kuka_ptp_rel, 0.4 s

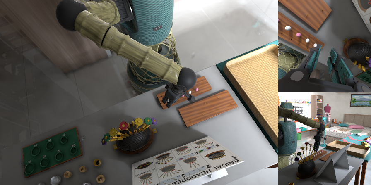R joints 138 24 41 98 -50 -80 23, 726 -158 156, -12 -20 -97, 38 -91 14, 30. Torso joints 431. Base. Camera 1040 -317 1001, -44 4 -90, 35 93 -13

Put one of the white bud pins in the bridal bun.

PTP_REL {A1 1.66, A2 2.53, A3 -1.64, A4 5.75, A5 0.37, A6 10.29, A7 15.04}
